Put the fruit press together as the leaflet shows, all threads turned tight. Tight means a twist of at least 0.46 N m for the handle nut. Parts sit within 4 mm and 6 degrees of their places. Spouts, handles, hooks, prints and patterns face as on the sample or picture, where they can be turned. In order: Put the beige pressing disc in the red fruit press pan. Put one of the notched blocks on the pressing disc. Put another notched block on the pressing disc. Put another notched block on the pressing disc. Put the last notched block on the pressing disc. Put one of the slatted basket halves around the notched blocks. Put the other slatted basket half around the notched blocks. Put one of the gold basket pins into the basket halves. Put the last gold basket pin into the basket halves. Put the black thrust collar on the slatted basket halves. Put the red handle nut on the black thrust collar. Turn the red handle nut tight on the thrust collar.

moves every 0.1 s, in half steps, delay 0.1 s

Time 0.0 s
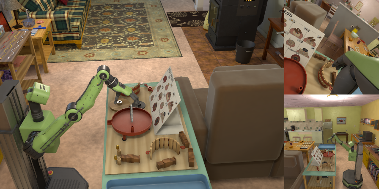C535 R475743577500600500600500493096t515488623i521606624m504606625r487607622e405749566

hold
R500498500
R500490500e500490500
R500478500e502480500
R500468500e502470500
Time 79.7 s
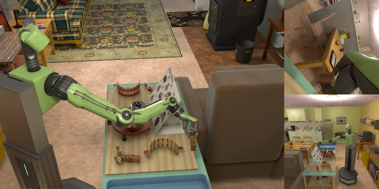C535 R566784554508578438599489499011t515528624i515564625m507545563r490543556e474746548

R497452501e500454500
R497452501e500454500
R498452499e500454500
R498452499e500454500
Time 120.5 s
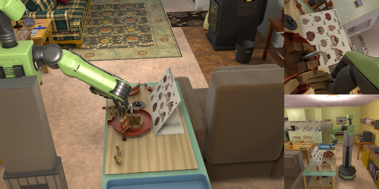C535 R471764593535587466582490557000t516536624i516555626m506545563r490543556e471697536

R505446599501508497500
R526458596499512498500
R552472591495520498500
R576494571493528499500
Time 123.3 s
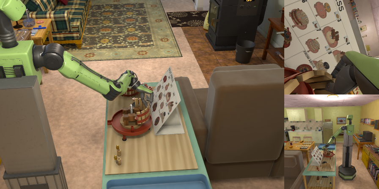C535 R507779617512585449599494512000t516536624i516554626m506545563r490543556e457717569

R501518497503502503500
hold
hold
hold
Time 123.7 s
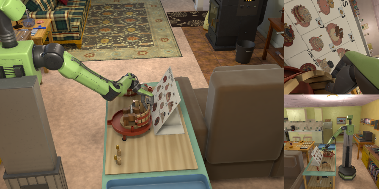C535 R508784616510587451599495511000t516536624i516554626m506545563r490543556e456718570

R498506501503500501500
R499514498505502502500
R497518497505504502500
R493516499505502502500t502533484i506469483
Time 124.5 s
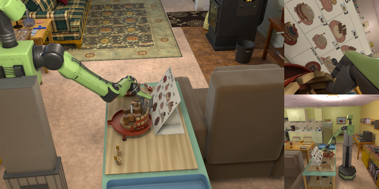C535 R505788616509589455599495509000t515536624i517555626m506545563r490543556e455719568

R478504499
R479502498503500501500
R487502499
hold
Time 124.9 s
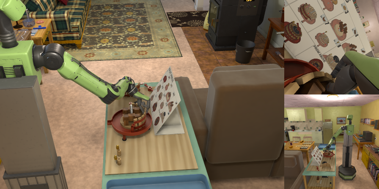C535 R501789615509590456599495509000t515536624i517555626m506545563r490543556e454720566

hold
hold
R498498501
hold
hold
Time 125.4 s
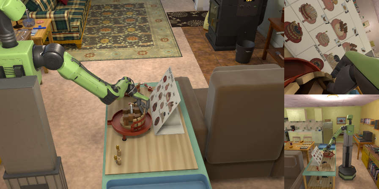C535 R501789615509590456599495509000t515536624i517555626m506545563r490543556e454720566

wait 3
Rt504533484
hold
R499498498502506499500
R498498496504510498500
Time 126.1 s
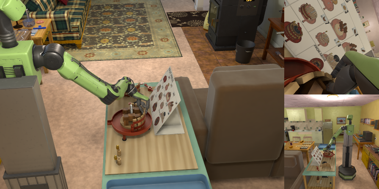C535 R501789615508590457600494508000t515536624i517555626m506545563r490543556e454720566

R498498496
R499498498502502499500
hold
hold
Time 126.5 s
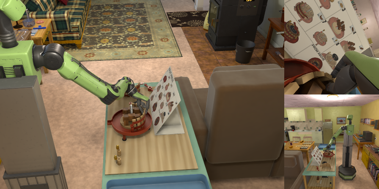C535 R501789615508590458600493505000t515536624i517555626m506545563r490543556e454720566

hold
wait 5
R501500502503500501500
R501502502506500499500
R502502499511500495500
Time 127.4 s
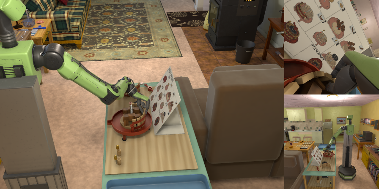C535 R501789615508590458600493505000t515536624i517555626m506545563r490543556e454720566

R501502497518500492500
R501502497525500491500
R498502496527498492500
R497500497525498493500
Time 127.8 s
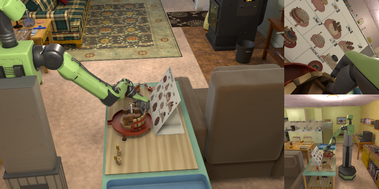C535 R502790615514595471599486503000t514536624i517555626m506545563r490543556e456719558

R495500498521500497500
R496500500513500499500
hold
Rt507532484
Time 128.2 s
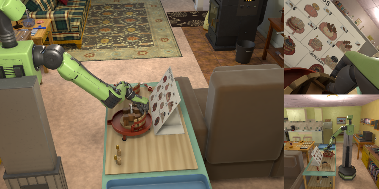C535 R501790615517597483599483502000t514537624i517555626m506545563r490543556e458718554

hold
R499502498t505525489i504475488
Rt501509497i501491497
Rt500499500i500501500
Rt500498500i500502500
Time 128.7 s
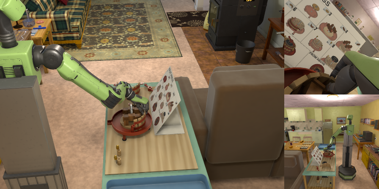C535 R501790615517597483599483502000t514536624i517556626m506545563r490543556e458718554

Rt500497500i500503500
Rt500496500i499503500
Rt501493500i499507499m500498503r500498504
Rt501496500i499505499m500499503r500497506
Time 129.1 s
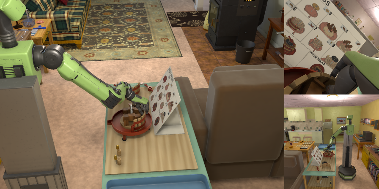C535 R501790615517597483599483502005t513532624i516560626m506545563r490543556e458718554

Rt501499500m500499508r500498508
hold
Rm500500504r500500504
Rm500500502
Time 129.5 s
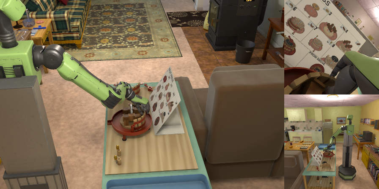C535 R501790615517597483599483502009t514530624i516564625m507543571r490540565e458718554

Rm500500502
Rr500500501
Rm500500502
R500496500
R499478503498500496500
R499458503499500492500t501494500i500505500
R494450507499498492500t501491500i500508500
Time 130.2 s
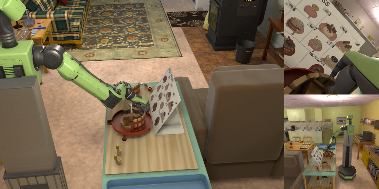C535 R501787615519597483598482502009t514530624i516564625m507543574r490540566e459716554

R487454515502496495500
R470468540507492501500
R451484562513488509500
R436496571514486516500
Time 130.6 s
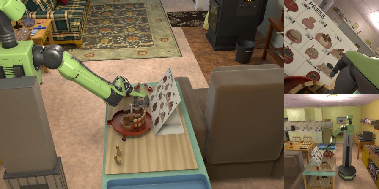C535 R499780619522597485598479505021t515521624i516572625m507543574r490540566e461715554

R426500569512486517500
R423504563513488518500
R428508559514486516500
R454522539509478511500
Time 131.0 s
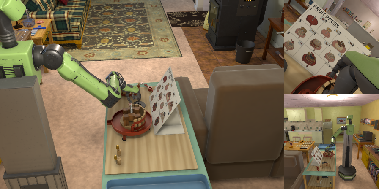C535 R482779635510599498599490514021t515521624i516572625m507543574r490540566e454722559

R481534515502472505500
R496536502501472502500
R499532498501476502500
R499524498500480500500
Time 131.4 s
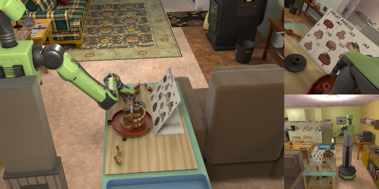C535 R478786639506600501595494532021t515521624i516572625m507543574r490540566e453723557

R499520498500482500500
hold
R500504500
hold
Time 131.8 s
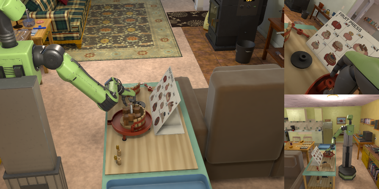C535 R478789639506600502591494541021t515521624i516572625m507543574r490540566e453723555

Rt500504500i500496500
hold
Ri500496500
Rt500503500i500496500
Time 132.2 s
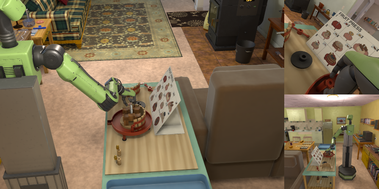C535 R478789639506600502591494541016t515525624i516569625m507543574r490540566e453723555

Ri500496500
Rt500503501i500496500
Ri500496500
Rt500504500i500496500
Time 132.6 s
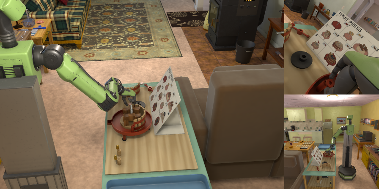C535 R478789639506600502591494541012t515527624i516565625m507543574r490540566e453723555

Rt500505500i500495500
Rt499505500i500495500
Rt500501500i500498500
Rt500503499i500496499m500500499r500500498
Rm500500497r500500497
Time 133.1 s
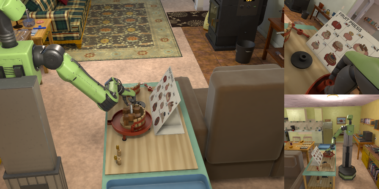C535 R478789639506600502591494541007t515530625i515562626m507543574r490540566e453723555

Rt500506499i501493499
Rm500500497r500501498
Ri501494498r500501498
hold
R501500502
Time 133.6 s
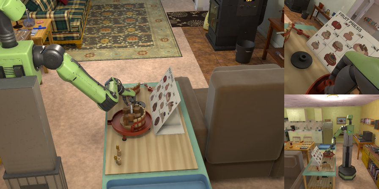C535 R478789639506600502591494541006t515530625i516561626m507543570r490541562e453723555

R504500505500502500500
R507500506
R508500507500504500500
R505500506
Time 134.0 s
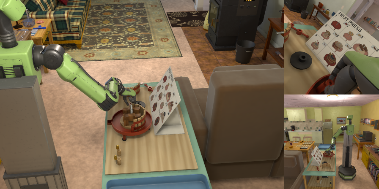C535 R478789639506600502591494540007t515530625i516561626m507543570r490541562e452723556

hold
hold
hold
R502498499
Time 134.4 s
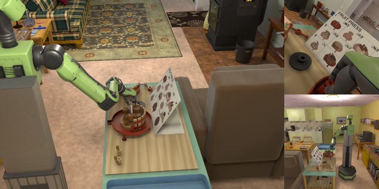C535 R479789640506600502592494539007t515530625i516561626m507543570r490541562e452723557

R503500501
R503500501500502500500
hold
hold
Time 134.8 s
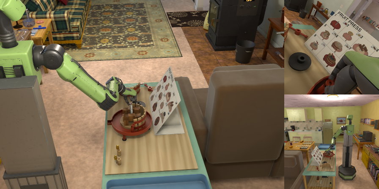C535 R479789640506600502592494538007t515530625i516561626m507543570r490541562e452723557

Rt501504499i501496499m500500499
Rt500501500i500499500m500500499
Rt500499500i500501500m500500501
Rt500498500i500502500m500500501
Rt500497500i500503500
Rt500496500i499504500
Rt500494500i499508500m500500502r500500502
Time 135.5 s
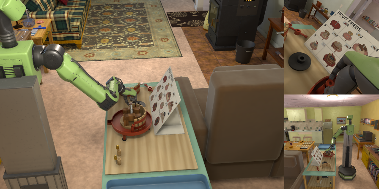C535 R479789640506600502592494538011t515527625i516564626m507543570r490541562e452723557

Rr500499503
Rt500498499m499500502r500499503
Rm499500502r500500502
hold
Rr500500501
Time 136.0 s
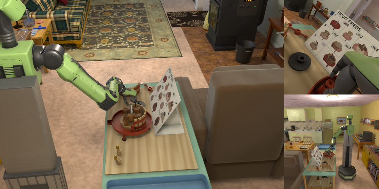C535 R479789640506600502592494538019t515523624i515571626m506543573r490540565e452723557

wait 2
R499478498500500496500t500498500i500502499
R501454493499500492500
R505444467494500487500
R507444438488500483500
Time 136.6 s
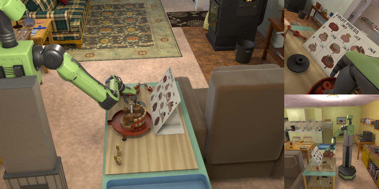C535 R480783639510600501592491538021t515522624i515572625m506543574r490540566e456720555

R505440419485498481500
R502440411484496479500
R502458407487496482500
R503484404491500489500
